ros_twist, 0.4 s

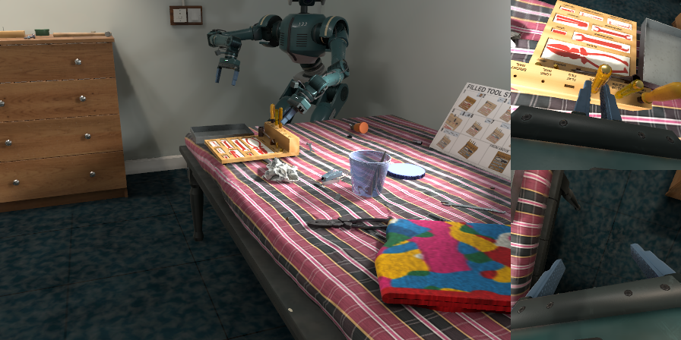R 444 -195 178, 34 0 -94, 0 -100 0, 110. L 696 383 112, 63 -36 -68, -50 -86 0, 16. Base. Camera 2179 1524 575, -71 -62 -34, -66 75 0

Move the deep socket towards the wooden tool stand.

right_twist: {linear: {x: 0.000, y: 0.000, z: 0.000}, angular: {x: 0.00, y: 0.00, z: 0.00}}
right_gripper: {position: 0.110}
left_twist: {linear: {x: -0.009, y: 0.004, z: 0.014}, angular: {x: 0.00, y: 0.00, z: 0.00}}
left_gripper: {position: 0.024}
cmd_vel: {linear: {x: 0.000, y: 0.000}, angular: {z: 0.000}}
